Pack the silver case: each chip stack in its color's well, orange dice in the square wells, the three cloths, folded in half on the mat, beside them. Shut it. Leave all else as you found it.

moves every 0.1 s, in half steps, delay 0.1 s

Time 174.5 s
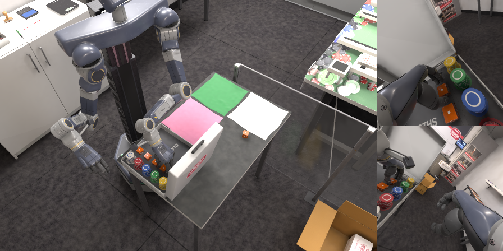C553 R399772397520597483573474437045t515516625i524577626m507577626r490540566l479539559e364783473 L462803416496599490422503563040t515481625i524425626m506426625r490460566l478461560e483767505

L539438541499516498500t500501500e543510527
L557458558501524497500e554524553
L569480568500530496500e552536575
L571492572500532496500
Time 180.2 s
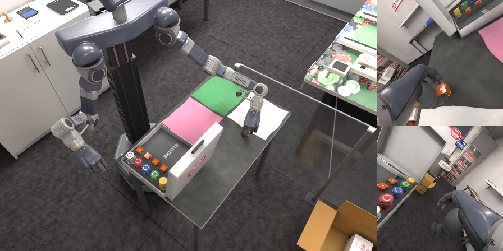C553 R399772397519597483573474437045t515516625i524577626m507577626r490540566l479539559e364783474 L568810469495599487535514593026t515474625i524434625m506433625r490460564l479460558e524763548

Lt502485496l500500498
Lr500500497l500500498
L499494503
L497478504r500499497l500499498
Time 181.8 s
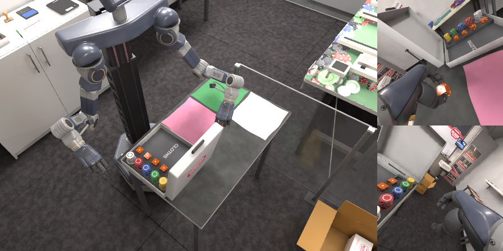C553 R399772397519597483573474437045t515516625i524577626m507577626r490540566l479539559e364783473 L529792468495599487541514590025t515474624i524434626m507433625r490458556l478458551e510777556

L411498476500506500500
L419498461499508503500
L428498447499510503500
L434498437500512500500
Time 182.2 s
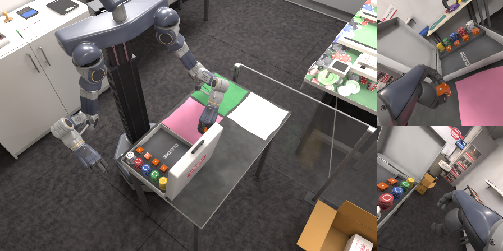C553 R399772397519597483573474437045t515516625i524577626m507577626r490540566l479539559e364783474 L510792462493599488545514588025t515474624i524434626m507433625r490458556l478458551e505779554

L438498433500512500500
L439498430498510501500
L439498430497510499500
L442498431497510499500
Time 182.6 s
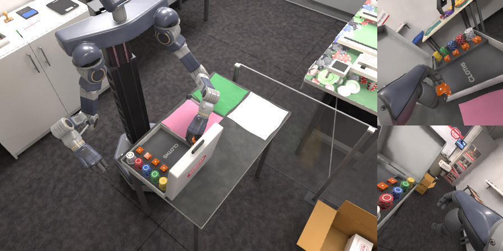C553 R399772397519597483573474437045t515516625i524577626m507577626r490540566l479539559e364783474 L496792446492599489553514584025t515474624i524434626m507433625r490458556l478458551e509775542

L444500430498510501500e511470434
L448500425498508501500
L455500422
L459504420496502502500
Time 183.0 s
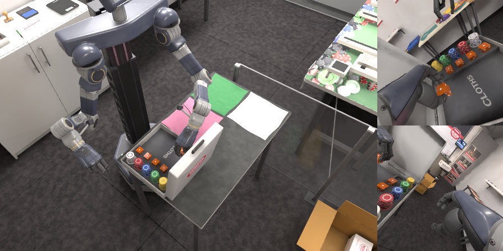C553 R399772397520597483573474437045t515516625i524577626m507577626r490540566l479539559e364783473 L483792430492599490559513580025t515474624i524434626m507433625r490458556l478458551e511769527

L463510420
L471520434
L480528452497500499500
L490532471t503485496m499507497r499499500
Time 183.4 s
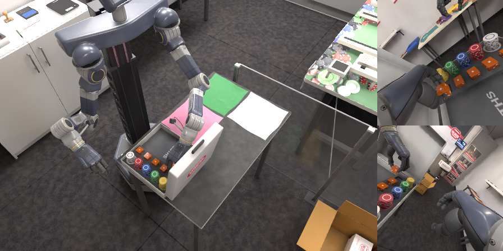C553 R399772397520597483573474437045t515516625i524577626m507577626r490540566l479539559e364783473 L474795412491599489560514579025t515474624i524434626m507433625r490458556l478458551e506762512

L497526486
L500516496
hold
hold
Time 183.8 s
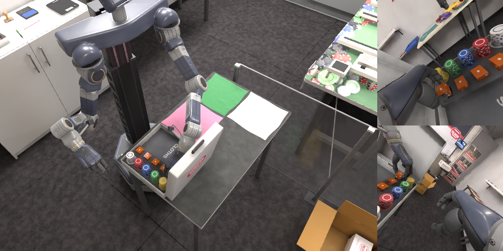C553 R399772397520597483573474437045t515516625i524577626m507577626r490540566l479539559e364783473 L473801408491599488560515579025t516474624i524434626m506434625r489457556l478458551e503761509

hold
hold
hold
L502498504
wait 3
L499498503500502500500t501485496m500506498
L498500501500504500500
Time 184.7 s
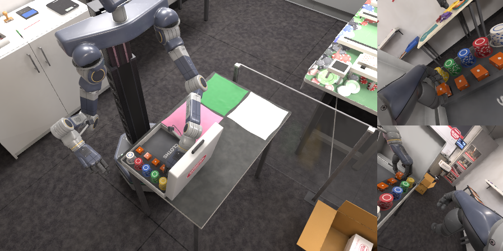C553 R399772397520597483573474437045t515516625i524577626m507577626r490540566l479539559e364783473 L473801408491599488560515578025t516474624i524434626m506434625r489457556l478458551e503761509

L498504501500504500500
L498506501501504502500
L499506503
L499506503500502500500
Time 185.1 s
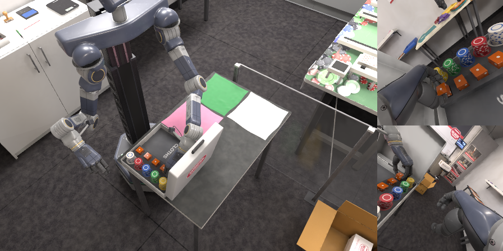C553 R399772397520597483573474437045t515516625i524577626m507577626r490540566l479539559e364783473 L473803407490599489563515577025t516474624i524434626m506434625r489457556l478458551e502760508

L499506503
L499504503
L500504504
hold
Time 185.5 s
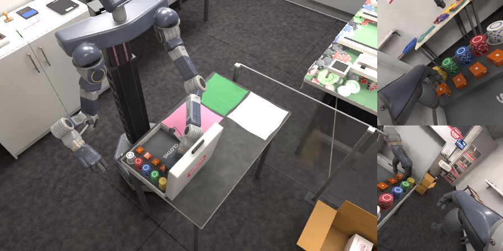C553 R399772397520597483573474437045t515516625i524577626m507577626r490540566l479539559e364783473 L473804407490599489563515576025t516474624i524434626m506434625r489457556l478458551e502761508

hold
Lt500485496
hold
hold
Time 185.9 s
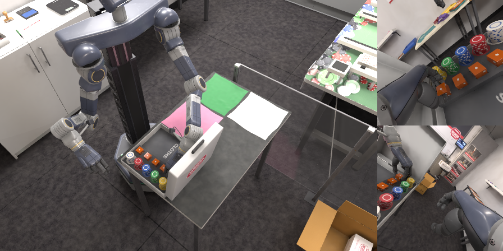C553 R399772397520597483573474437045t515516625i524577626m507577626r490540566l479539559e364783473 L473804407490599489563515576025t515475624i524435626m506434625r489457556l478458551e502761508

L501502502
L501506502
L499506503
L499506503
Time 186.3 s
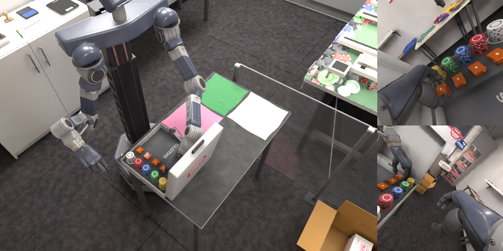C553 R399772397520597483573474437045t515516625i524577626m507577626r490540566l479539559e364783473 L473805407490599489563515576025t515475624i524435626m506434625r489457556l478458551e502761508

L499506503
hold
L499504503
L499502503
